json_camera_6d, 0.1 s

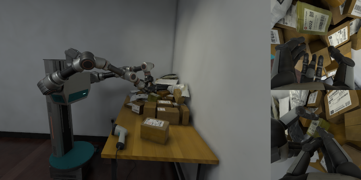R 114 0 1223, 65 47 60, -11 84 -54, 0, tips 0 25 136, 23 9 156, 0 33 156, -23 10 155. L 145 12 1248, 20 98 8, 79 -12 -60, 65, tips 0 46 145, 23 -39 147, 0 -37 147, -23 -39 147. Base. Camera 474, 2 -98 -21
{"right": {"position": [0.114, 0.000, 1.223], "rotation": [0.753, -0.280, -0.595, -0.112, 0.837, -0.536], "gripper": 0.000, "thumb": [0.000, 0.025, 0.136], "index": [0.023, 0.009, 0.156], "middle": [0.000, 0.033, 0.156], "ring": [-0.023, 0.010, 0.155]}, "left": {"position": [0.145, 0.012, 1.248], "rotation": [0.575, -0.185, 0.797, 0.793, -0.116, -0.598], "gripper": 0.065, "thumb": [0.000, 0.046, 0.145], "index": [0.023, -0.039, 0.147], "middle": [0.000, -0.037, 0.147], "ring": [-0.023, -0.039, 0.147]}, "base": [0.000, 0.000, 0.000]}

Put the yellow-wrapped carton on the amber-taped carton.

{"right": {"position": [0.114, 0.000, 1.223], "rotation": [0.754, -0.280, -0.595, -0.112, 0.837, -0.536], "gripper": 0.000, "thumb": [0.000, 0.031, 0.132], "index": [0.023, 0.008, 0.155], "middle": [0.000, 0.018, 0.154], "ring": [-0.023, 0.009, 0.155]}, "left": {"position": [0.145, 0.012, 1.248], "rotation": [0.574, -0.185, 0.798, 0.793, -0.116, -0.598], "gripper": 0.057, "thumb": [0.000, 0.042, 0.145], "index": [0.023, -0.034, 0.147], "middle": [0.000, -0.032, 0.147], "ring": [-0.023, -0.040, 0.147]}, "base": [0.000, 0.000, 0.000]}
